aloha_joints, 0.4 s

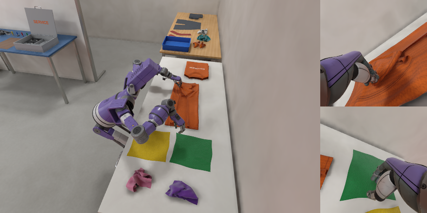R joints 144 56 -83 119 -111 103 -94, 534 -235 923, 0 0 -100, 87 -50 0, 30, tips 15 24 124, 21 69 125, 4 70 125, -12 70 121. L joints 115 106 -80 122 68 -30 28, 501 429 845, 37 -1 -93, -93 4 -37, 0, tips 14 -46 125, 22 -49 125, 4 -49 127, -13 -47 121. Torso joints 221. Base. Camera 514 -1187 1956, -10 75 -66, 99 14 2
[2.007, 1.854, -1.392, 2.124, 1.180, -0.515, 0.493, 0.00, 0.014, -0.046, 0.125, 0.022, -0.049, 0.125, 0.004, -0.049, 0.127, -0.013, -0.047, 0.121, 2.508, 0.983, -1.441, 2.070, -1.930, 1.806, -1.648, 0.32, 0.015, 0.024, 0.124, 0.021, 0.069, 0.125, 0.004, 0.070, 0.125, -0.012, 0.070, 0.121, 0.221, 0.000, 0.000, 0.000]

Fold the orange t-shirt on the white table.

[2.001, 1.864, -1.403, 2.130, 1.170, -0.500, 0.498, 0.00, 0.020, -0.080, 0.106, 0.019, -0.029, 0.115, 0.005, -0.037, 0.119, -0.013, -0.047, 0.122, 2.508, 0.983, -1.441, 2.070, -1.930, 1.806, -1.648, 0.31, 0.015, 0.024, 0.124, 0.021, 0.070, 0.125, 0.004, 0.070, 0.125, -0.012, 0.070, 0.121, 0.221, 0.000, 0.000, 0.000]
